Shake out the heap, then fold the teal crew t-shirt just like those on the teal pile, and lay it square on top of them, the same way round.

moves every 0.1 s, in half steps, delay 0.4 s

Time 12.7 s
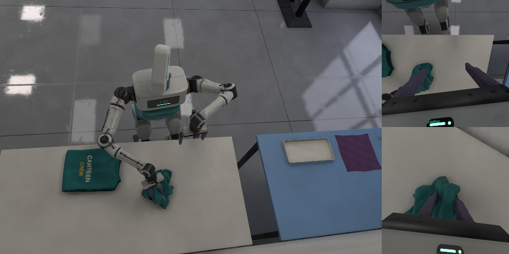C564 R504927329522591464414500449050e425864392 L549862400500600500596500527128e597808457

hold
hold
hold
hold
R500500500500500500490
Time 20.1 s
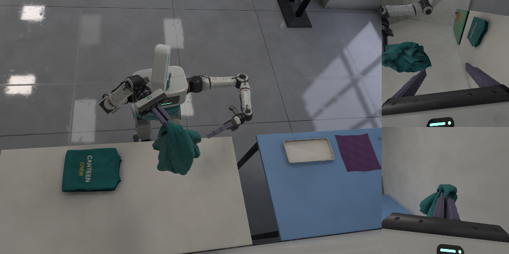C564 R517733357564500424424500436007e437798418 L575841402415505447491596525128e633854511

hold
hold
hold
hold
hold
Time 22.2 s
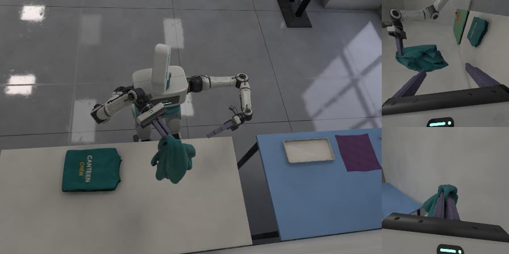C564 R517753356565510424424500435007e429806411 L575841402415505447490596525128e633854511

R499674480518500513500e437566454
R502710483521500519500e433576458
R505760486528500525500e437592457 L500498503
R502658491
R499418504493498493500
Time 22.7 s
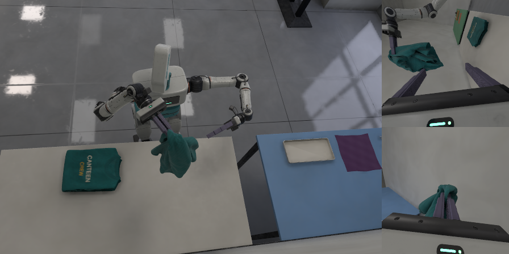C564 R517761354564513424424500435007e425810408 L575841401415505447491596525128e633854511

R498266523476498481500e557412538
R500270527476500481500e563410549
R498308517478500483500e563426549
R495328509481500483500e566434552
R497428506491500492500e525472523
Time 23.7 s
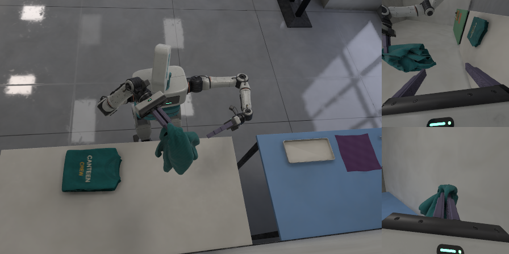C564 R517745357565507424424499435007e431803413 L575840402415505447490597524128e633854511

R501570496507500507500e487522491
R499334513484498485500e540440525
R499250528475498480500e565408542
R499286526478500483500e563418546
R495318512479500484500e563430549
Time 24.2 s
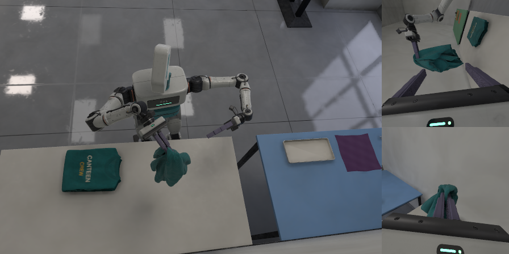C564 R518792351562527426423500436007e418821403 L575841401415506447491596525128e633854511

R496352510481500485500e555446547
R499466510490500493500e500496506
R499578504500500500500e446544465
R494634492507502504500e430566453
R497640495507500507500e438564461
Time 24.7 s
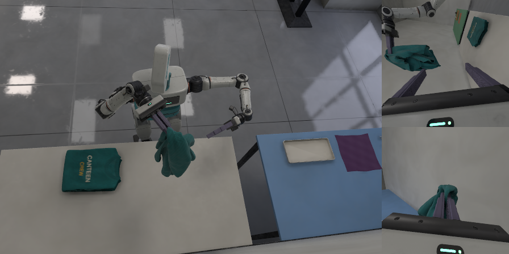C564 R517738356565503424424500435007e435800416 L575841401415505447491596525128e633854511

R503596503
R503540503
hold
R501500501501500501500
hold
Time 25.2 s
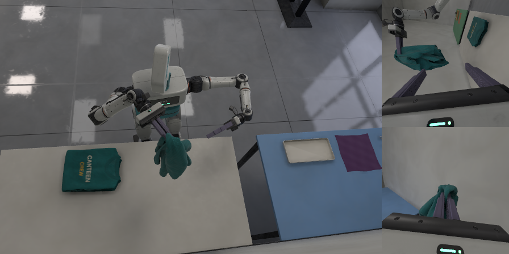C564 R516765356565507424424500435007e420814407 L575841402415505447491596525128e633854511

hold
hold
hold
hold
hold
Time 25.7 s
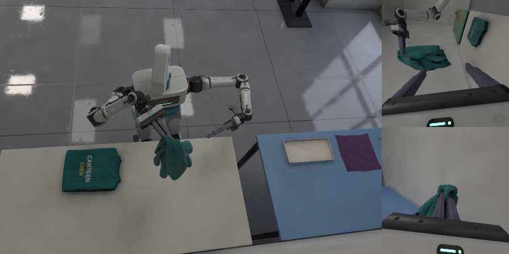C564 R517766357565508424424500435007e420814407 L575841402415505447491596525128e633854511

hold
hold
hold
hold
hold
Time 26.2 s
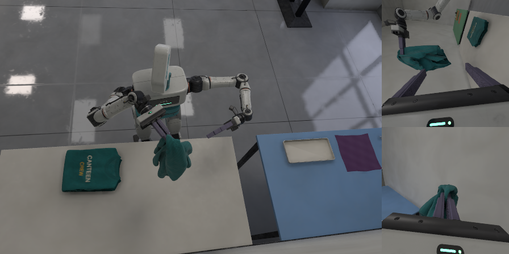C564 R517766357565508424424500435007e420814407 L575841402415505447491596525128e633854511

hold
hold
hold
hold
hold
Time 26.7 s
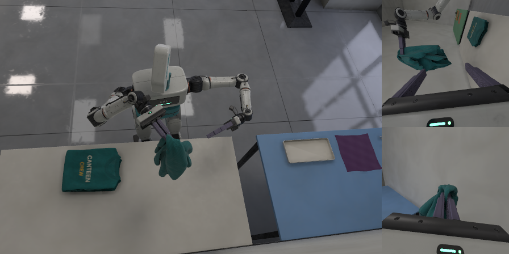C564 R517766357565508424424500435007e420814407 L575841402415505447491596525128e633854511

hold
hold
hold
hold
hold
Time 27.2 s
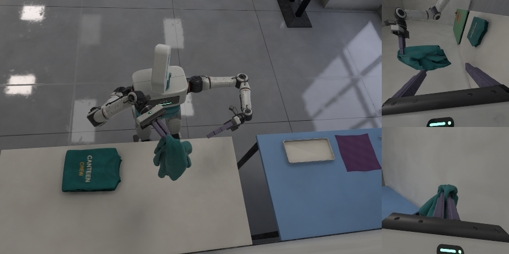C564 R517766357565508424424500435007e420814407 L575841402415505447491596525128e633854511

hold
hold
hold
hold
hold
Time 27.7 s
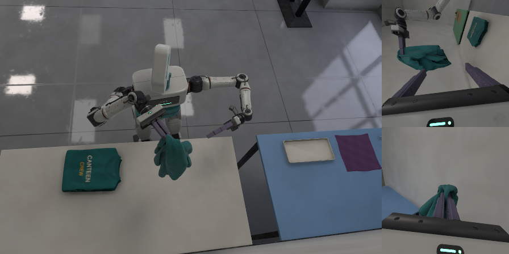C564 R517766357565508424424500435007e420814407 L575841402415505447491596525128e633854511

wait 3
L497500497501500501496
L482504487510498509500
L469508475519494517491
L463510469522492520500
L461512468521494522496
L463512467521494522500
L463510467524492521496
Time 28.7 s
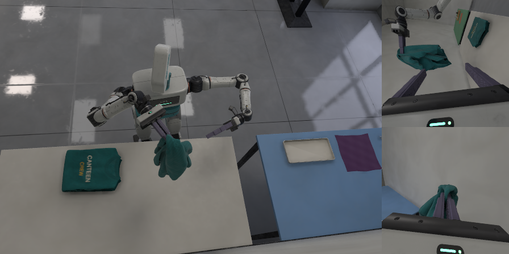C564 R517766357565508424424500435007e420814407 L572841400416504446485594530119e633853509

L463510469524492521500
R499498501 L464510468522492520495
L464510468522492520500
L464510468522492520496e498490469
L464510468522492520500e497490465
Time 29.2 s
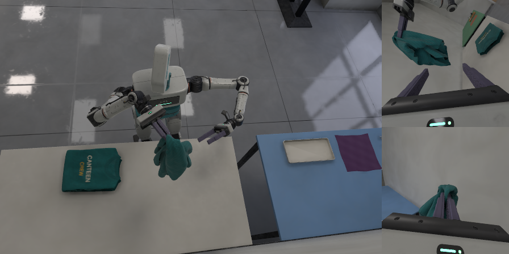C564 R517766356564508424424500435007e420814407 L562844390419499441465581547111e634852502

L461510468521494522495e497494462
L463512467522492523500
L464512468522492520496
L464512471522492520500
L464512468522492520496
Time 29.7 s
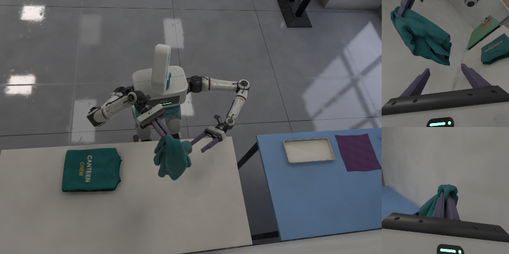C564 R516766357564508424424500435007e420814407 L552847381424497435447560559097e633850493

L464512468522494520500
L464512468524494521495
L464512468524492521500
L464512468521492522496
L464512468521492522500
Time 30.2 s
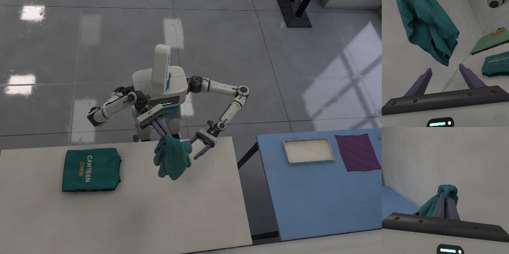C564 R516766357564508424424500435007e420814407 L541851372430497429433534565089e631853481

L467512471521492519500
L481506483513496512500
L494500495
hold
hold
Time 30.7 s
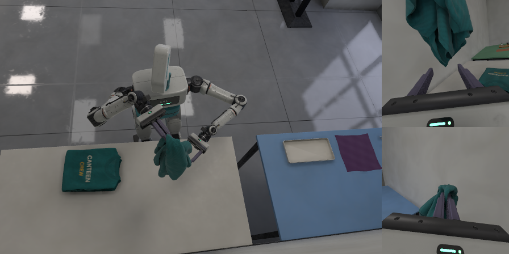C564 R517766357564508424424500435007e420814407 L531854363435499424424505565080e627861467

hold
hold
hold
hold
hold
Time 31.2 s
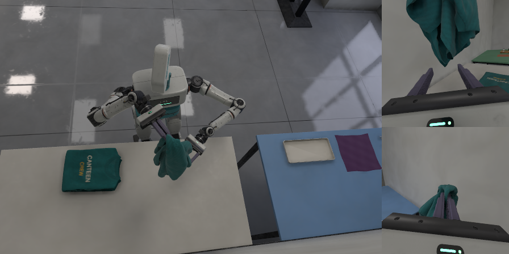C564 R516766357565508424424500435007e420814407 L530854362436500423423500564080e626861466

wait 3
L483500482500500500497
L470498465
L464498457499498499500
L465496458
L465498461500500500494
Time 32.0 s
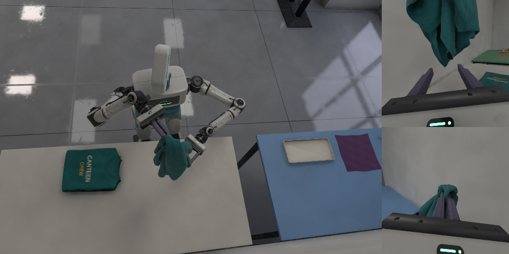C564 R517766357565508424424500435007e420814407 L528854360436500423423500564080e625861464

L464498459500500500493
L465498458
L468496461
L480496477
hold
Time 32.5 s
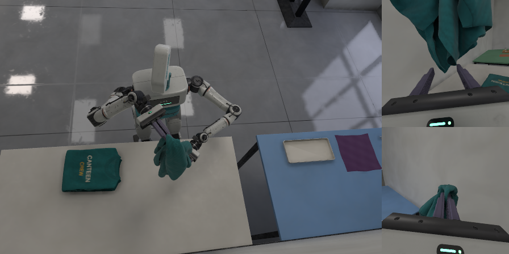C564 R517766357564508424424500435007e420814407 L518854348436500423423501564070e616862451

hold
L501500501500498500477
hold
hold
hold
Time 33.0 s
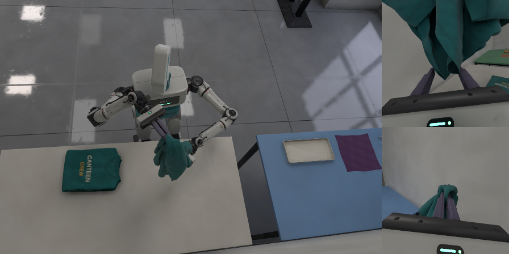C564 R517766357565508424424500435007e420814407 L514853343436500423423501564070e612861446

L500500500500500500494
L500500500500502500490
L500500500500500500490e500504500
L500500500500500500490e499506499
L499500501500500500490e500502500
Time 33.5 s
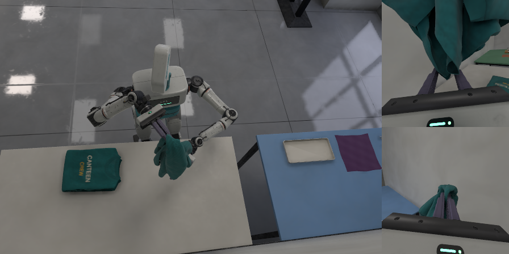C564 R516766357565508424424500435007e420814407 L514853343437500423423501563045e612862446

L500500500500500500494e500500500
Le500500500
hold
L500500500500500500490
L500500500500500500490
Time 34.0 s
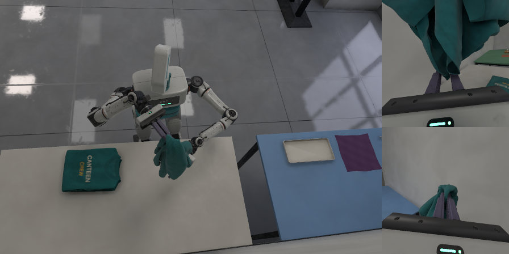C564 R517766357565508424424500435007e421814407 L514853343436500423423501564021e612862446

L500500500500500500494
L500500500500500500494
hold
hold
hold
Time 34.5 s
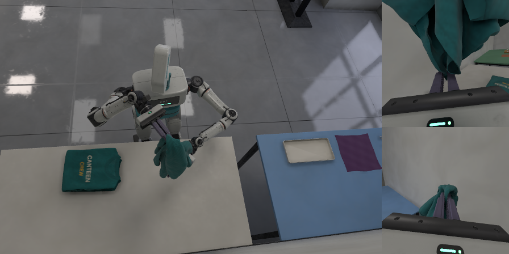C564 R516766357565508424424500435007e420814407 L514853343436500423423501564004e612862446

L500500500500500500490
hold
hold
hold
hold
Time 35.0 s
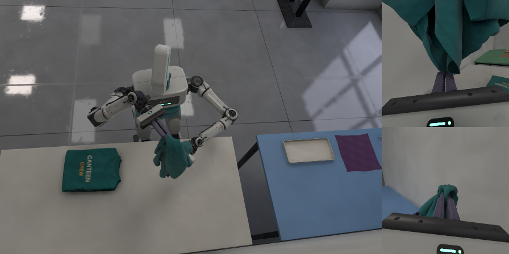C564 R516766357565508424424500435007e420814407 L514853343436500423423501564004e612862446

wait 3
R491510498503500503500 L529472515509498511500
R480520495506500505500 L557446530517498523500
R477524496506500505500 L567436536521498527500
R477524496504500504500 L566438535521498527500
R477526493507500504500 L564440533521496527500e534448558
R477524496507500504500 L564440531521496527500e530444562
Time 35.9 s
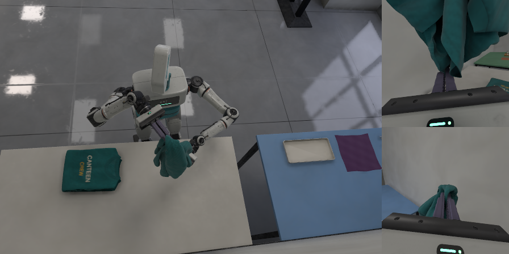C564 R514768356564511424424500435007e419815407 L520848346437499422422490562004e616858451

R481520497504500504500 L557446530518498525500
R484518497504500504500 L547454526517498520500
R484516497504500504500 L544460520514498518500e504432555
R487514496504500504500 L539466516511498515500e508472539
R489512498503500503500 L533470514509498514500
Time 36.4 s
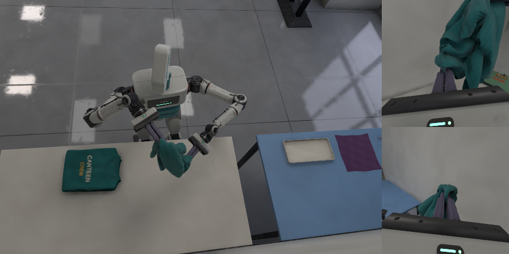C564 R508775355564517425424500435007e414818406 L538831355440499420427459555003e625842467

R491510498503500503500 L528474514511498512500
R490510496503500503500 L528474514511498512500
R489512498503500503500 L532466518512498516500
R486520498504500504500 L539452522515498522500
R487530499507500507500 L538438523518498527500
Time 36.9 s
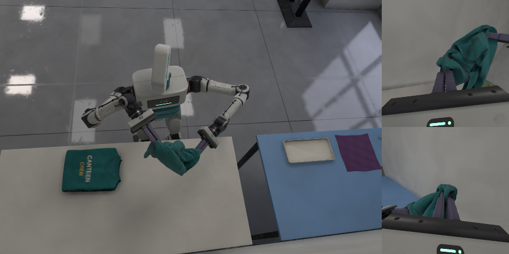C564 R505779354563522426424500435007e412819406 L548822360442499419433444548003e627836477

R490536499510500509500 L524430519520498529500e497476516
R496542499512500511500 L511426512519496530500
R499546501512500511500e497502500 L500426506520496532500
R503546503512500511500e497500500 L497426503519496530500
R500544503512500511500e501500499 L493426505519496530500
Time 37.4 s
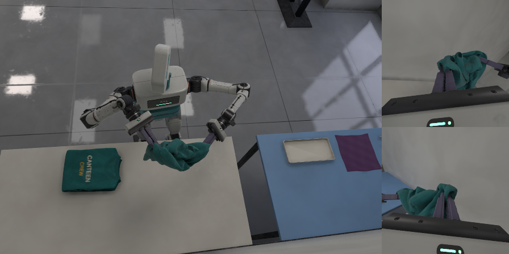C564 R502785353562530427424500435007e410821406 L557808366443500418446424537003e629836482

R503546503515500511500e505502497 L493426505519496530500
R503546503515500511500 L493424505519496530500
R502546504512500511500 L495426503517496532500
R500546503512500511500 L495426503517496532500e473456494
R500546503513500512500 L493424505517496532500e469454496
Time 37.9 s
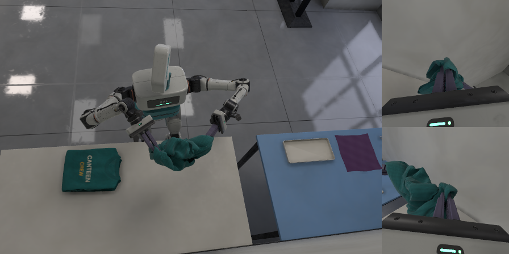C564 R502798354558544431424500435007e410821406 L555788367446499416470407520003e624824481

R499548501513500512500 L495422506517496532500e467456495
R497546503513500512500 L499424504517496532500e467458495
R497544503512500514500 L502426504517496532500e467460495
R495538503511500512527 L503430505514496532500e469464496
R489534503509500511500 L506434505512496532500
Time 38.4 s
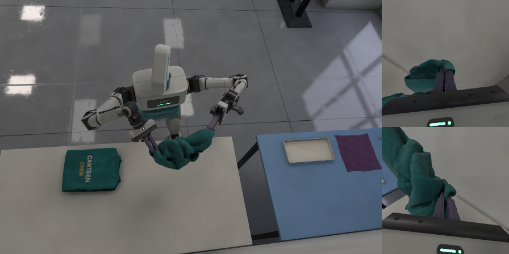C564 R503810355554557438424501435007e412823405 L553768368449500414497400501003e616813479

R485526502509502511540 L510440504509494532500
R482522500508502512540 L514444505507494531500
R485510505505500510540 L512456505510498528500
R482502511505500507540 L500468500514500526500
R474504514504498504540 L496464499511498529500
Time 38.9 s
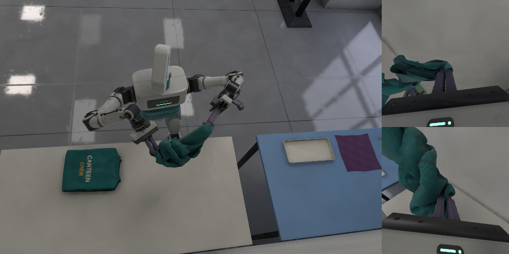C564 R502817356550566443424502435016e413823404 L551753368450502413524404484003e607804476

R463506520499494499531 L494458500510496533500
R455508526496492496517 L494454500509494535500e473478506
R448510528494492495500 L492454500509494535500e472476507
R444512530494490495505 L490452502508494536500e473480503
R444510530495490493500 L493452502508494536500
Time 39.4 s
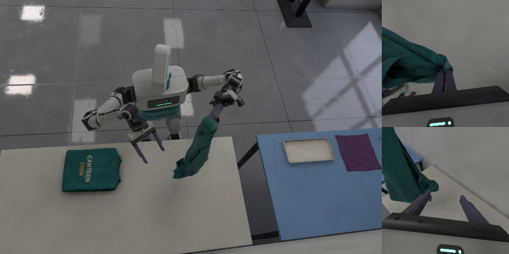C564 R495820359548569446425500434108e409824405 L552742369452498412551418475003e602799475

R444510530495490493505 L494454500508494536500
R442512531494492495500 L493452502508494536500
R444512533494492495505 L493452502508494536500
R444512533494490495500 L493452502508494536500
R455508524497492495500 L494462500507494531500
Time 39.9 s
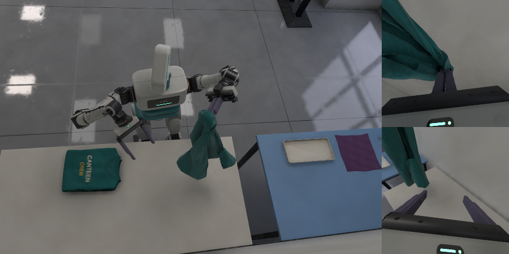C564 R480822367557563447431500427123e391835412 L550729369459490409576442472003e593793476

R477504511 L497480500
R497502503500498500500
hold
hold
L497500500
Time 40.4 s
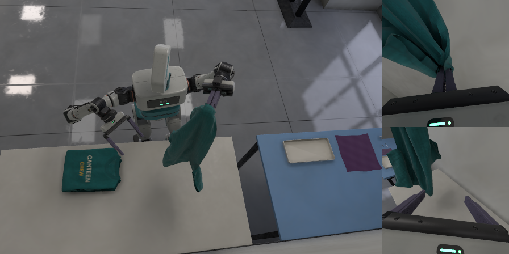C564 R467825374563557448436501423128e378843423 L548719369467486407590466473003e583789475

hold
hold
hold
hold
hold
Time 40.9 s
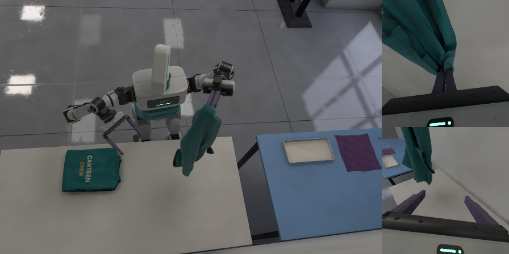C564 R468825374563558448436500423128e378843423 L548719369467486407590466473003e583789475

hold
hold
hold
hold
hold
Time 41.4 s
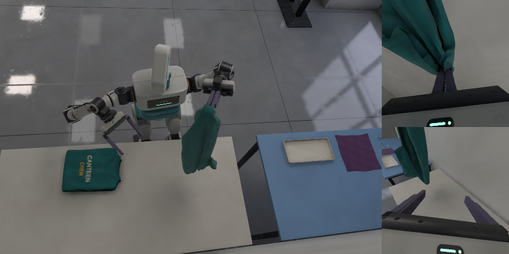C564 R468825374563558448436500423128e379843423 L548719369467486407590466473003e583789475

hold
hold
hold
hold
hold
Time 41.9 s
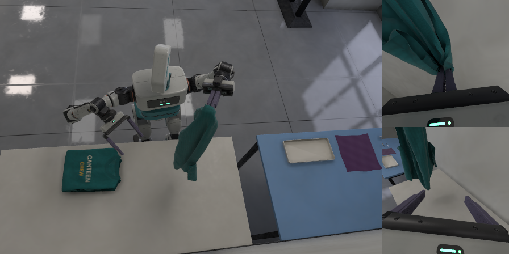C564 R468825374563558448436500423128e379843423 L548719369467486407590466473003e583789475

hold
hold
hold
hold
hold
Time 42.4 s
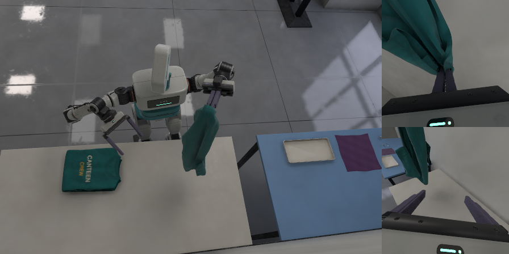C564 R468825374563558448436500423128e379843423 L548719369467486407590466473003e583789475

hold
hold
hold
hold
hold
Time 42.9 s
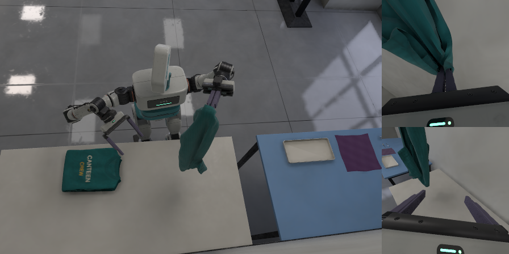C564 R468825374563558448436500423128e379843423 L548719369467486407590466473003e583789475

hold
hold
hold
hold
hold
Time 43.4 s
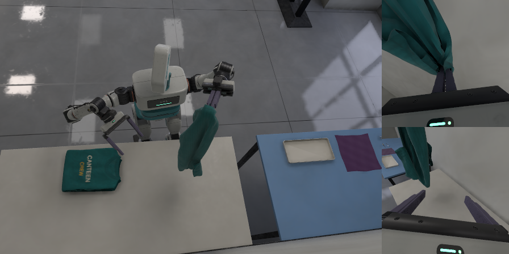C564 R468825374563558448436500423128e379843423 L548719369467486407590466473003e583789475

hold
hold
hold
hold
hold
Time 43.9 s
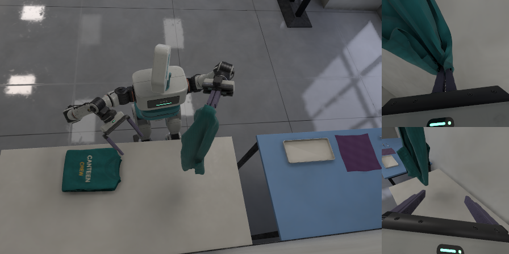C564 R468825374563558448436500423128e379843423 L548719369467486407590466473003e583789475

hold
hold
hold
hold
R501500501507502493500 L487606491538498494500
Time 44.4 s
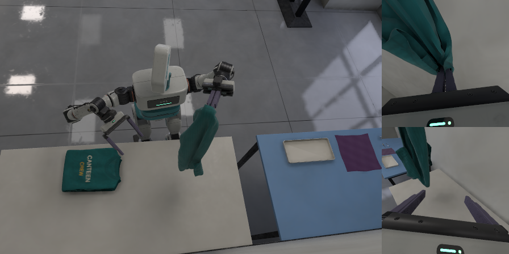C564 R468825374563558448436500423128e379843423 L548719369467486407590466473003e583789475

R503502503513504485500 L477716484576496487500
R504504504515504484500e489504515 L477754487588494485500
R506504503515502484500 L477754493590496484500
R503502503516502482500 L476752497591496482500e469508445
R503502503516502482500 L476714500580496486500e458510438
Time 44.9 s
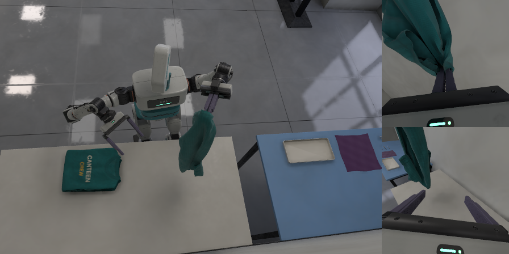C564 R468825375565557450435507424128e378844423 L546742367469513406589470466003e586790477

R503502503515502484500 L486542501521498500500e478500480
R506502505515504484500 L496360499459500519500e501488528
R505500510515504484500 L503270505428500526500e508484545
R503500508515502484500 L503258505424500528500e505488534
R503502500515502484500 L500260500424500528500e492490517
